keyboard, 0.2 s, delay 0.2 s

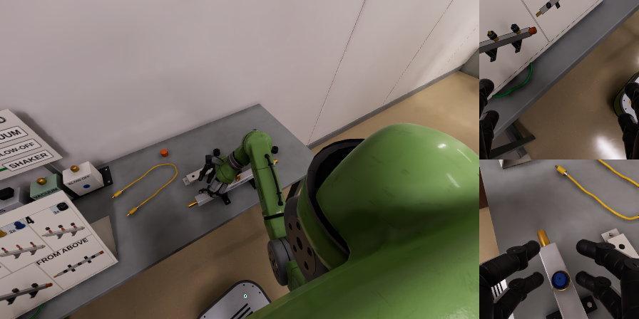R -120 617 367, -67 73 -12, -17 0 98, 36, tips 18 -26 147, 18 25 147, -18 25 145, -18 -25 145. L -533 640 -84, -3 79 61, 97 18 -19, 126, tips 18 74 147, 18 -74 147, -18 -74 147, -18 74 147. Base. Head -37 52. Camera 749, 0 79 62, 100 0 0

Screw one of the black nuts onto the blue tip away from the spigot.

R> r4 z8
